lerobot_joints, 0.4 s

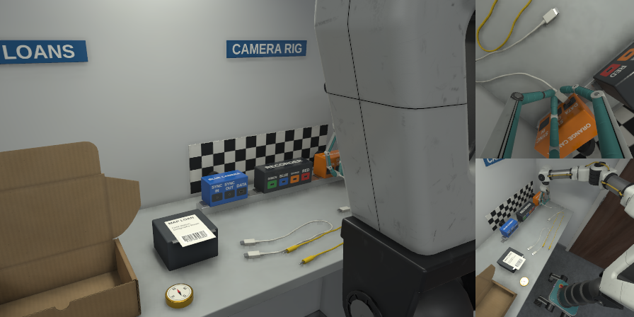R joints 79 48 -101 60 93 -68 -9, 649 -500 57, 2 0 -100, 94 35 2, 9, tips 0 -6 200, 17 10 200, -7 3 199. Torso joints 468. Base. Camera -178 280 481, 85 -41 -33, -43 -90 1
{"j1.pos": 78.7, "j2.pos": 48.2, "j3.pos": -100.9, "j4.pos": 60.0, "j5.pos": 92.5, "j6.pos": -68.3, "j7.pos": -8.5, "grip.pos": 5, "thumb_x.pos": 0.0, "thumb_y.pos": -5.9, "thumb_z.pos": 200.3, "index_x.pos": 17.1, "index_y.pos": 9.5, "index_z.pos": 200.3, "middle_x.pos": -7.0, "middle_y.pos": 2.7, "middle_z.pos": 198.8, "t1.pos": 467.5, "forward.pos": 0.0, "left.pos": 0.0, "turn_left.pos": 0.0}

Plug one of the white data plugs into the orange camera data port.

{"j1.pos": 78.2, "j2.pos": 52.0, "j3.pos": -100.6, "j4.pos": 66.2, "j5.pos": 89.7, "j6.pos": -62.7, "j7.pos": -5.5, "grip.pos": 0, "thumb_x.pos": 0.0, "thumb_y.pos": -1.1, "thumb_z.pos": 198.6, "index_x.pos": 14.2, "index_y.pos": 8.4, "index_z.pos": 198.8, "middle_x.pos": -4.4, "middle_y.pos": 3.9, "middle_z.pos": 199.8, "t1.pos": 467.5, "forward.pos": 0.0, "left.pos": 0.0, "turn_left.pos": 0.0}
